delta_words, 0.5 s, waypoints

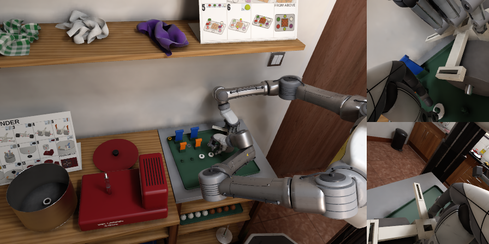R 338 1003 1038, 4 100 2, 60 -1 -80, 18, tips 15 28 133, 19 77 135, 7 48 68, -11 46 60. L 244 1043 923, -23 97 -5, 57 9 -81, 3, tips 16 -36 134, 17 -64 135, 7 -47 79, -11 -44 70. Base. Camera 1915, 5 67 74, 100 -7 0

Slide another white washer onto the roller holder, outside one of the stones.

R up 5 tipaway 0 close 15t503540483i504457481m500500500r500499501 L left 5 away 2 tipnear 5 cw 1 tipleft 3 open 22t498515500i499484500m500500501r500500501 B500500500
